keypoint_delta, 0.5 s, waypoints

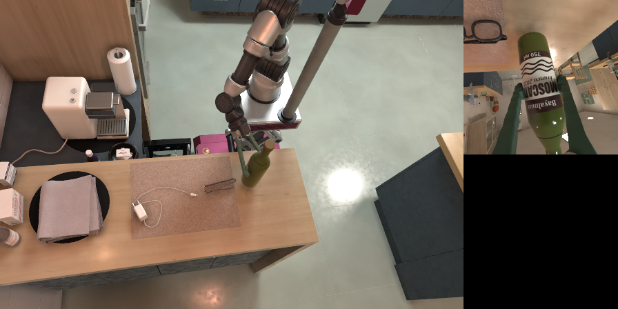R 237 1022 480, 46 53 -71, 84 0 55, 73. Camera 2219, 13 88 45, 99 -14 0

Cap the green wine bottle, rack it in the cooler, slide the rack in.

R378477596446502502452501451
